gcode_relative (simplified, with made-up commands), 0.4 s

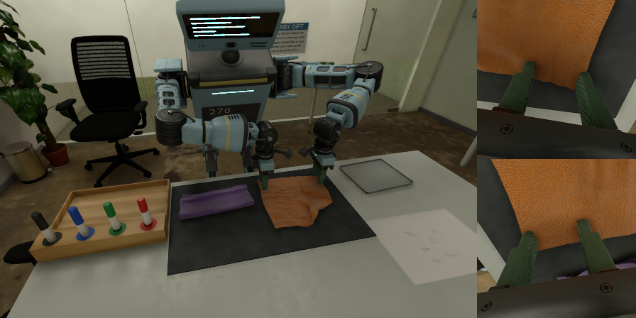R 441 65 770, 3 -1 -100, 100 -7 3, 44. L 452 282 769, 2 0 -100, -100 6 -2, 44. Base. Camera 1128 -147 1351, -82 14 -55, 18 98 -2

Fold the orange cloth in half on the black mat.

T1 G91 G1 X8.8 Y-0.1 Z-3.9 A0.3 B0.1 C0.1 S12.7
T2 G91 G1 X8.4 Y-0.3 Z-4.1 A-0.1 B-0.2 C-0.1 S29.3
M100 (base) -0.3 0.0 0.0
